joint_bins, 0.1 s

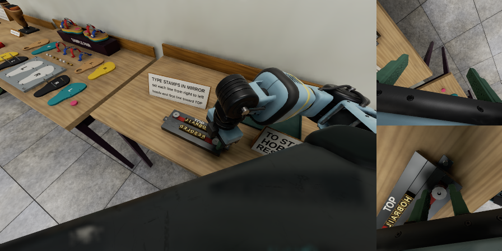R joints 91 46 -68 137 -101 104 171, 346 -175 43, 1 1 -100, -100 -9 -1, 36. L joints 149 55 -87 106 -62 112 -122, 419 285 313, 0 0 -100, 0 100 0, 110. Torso joints 406. Base. Head -17 56. Camera 181 -21 439, 53 -17 -83, -30 -95 0

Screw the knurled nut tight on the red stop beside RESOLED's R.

139 128 124 128 137 125 123 83 127 128 127 129 127 127 128 255 130 128 128 128 128 128
